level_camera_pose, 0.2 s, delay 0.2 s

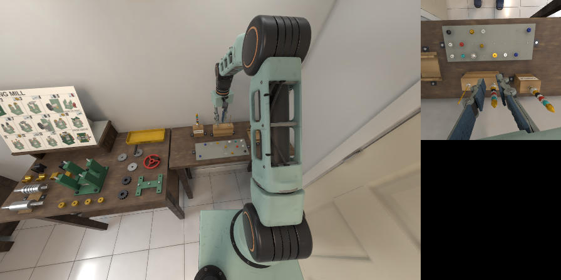R 57 560 591, 0 100 1, -93 0 -36, 27. Base. Camera 734, 0 78 62, 100 0 0
R514640398500600501407500464027 B500500500

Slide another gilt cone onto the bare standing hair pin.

R512662390500600501407500464027
